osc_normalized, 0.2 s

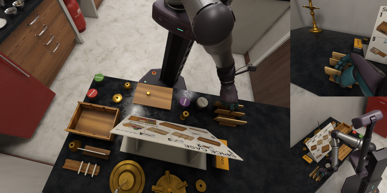R 153 504 49, -21 49 -85, 88 48 6, 18, tips 15 30 124, 24 63 125, 6 63 125, -10 40 66, -22 39 59. Base. Camera 676 315 699, -34 -29 -90, -65 76 0

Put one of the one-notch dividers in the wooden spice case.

[0.000, 0.000, 0.000, 0.000, 0.000, 0.000, 0.66, 0.000, 0.013, 0.000, 0.000, -0.013, 0.000, 0.000, -0.013, 0.000, 0.000, 0.000, 0.000, 0.000, 0.000, 0.000, 0.000, 0.000, 0.000]
